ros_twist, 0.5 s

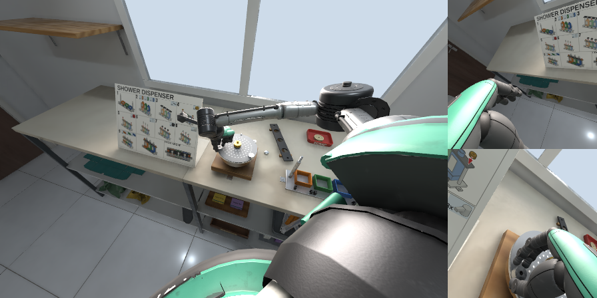R 459 -262 110, 0 0 -100, 54 -84 0, 20, tips 16 29 125, 24 61 125, 6 66 125, -10 43 56, -22 41 51. L 381 197 391, 0 0 -100, -100 0 0, 96, tips 15 12 123, 21 -106 124, 4 -106 125, -13 -107 122, -28 -104 102. Base. Head -32 45. Camera 83 -42 553, 58 -37 -73, -53 -85 2

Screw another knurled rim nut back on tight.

right_twist: {linear: {x: -0.006, y: 0.001, z: 0.000}, angular: {x: 0.00, y: 0.01, z: 1.91}}
right_gripper: {position: 0.032}
right_thumb: {thumb_x: 0.000, thumb_y: -0.006, thumb_z: 0.000}
right_index: {index_x: 0.000, index_y: 0.009, index_z: 0.000}
right_middle: {middle_x: 0.000, middle_y: 0.003, middle_z: 0.000}
right_ring: {ring_x: 0.001, ring_y: -0.004, ring_z: 0.015}
right_little: {little_x: 0.000, little_y: -0.002, little_z: 0.012}
left_twist: {linear: {x: 0.000, y: 0.000, z: 0.000}, angular: {x: 0.00, y: 0.00, z: 0.00}}
left_gripper: {position: 0.096}
left_thumb: {thumb_x: 0.000, thumb_y: 0.000, thumb_z: 0.000}
left_index: {index_x: 0.000, index_y: 0.000, index_z: 0.000}
left_middle: {middle_x: 0.000, middle_y: 0.000, middle_z: 0.000}
left_ring: {ring_x: 0.000, ring_y: 0.000, ring_z: 0.000}
left_little: {little_x: 0.000, little_y: 0.000, little_z: 0.000}
cmd_vel: {linear: {x: 0.000, y: 0.000}, angular: {z: 0.000}}
head: {pan: 0.00, tilt: 0.00}
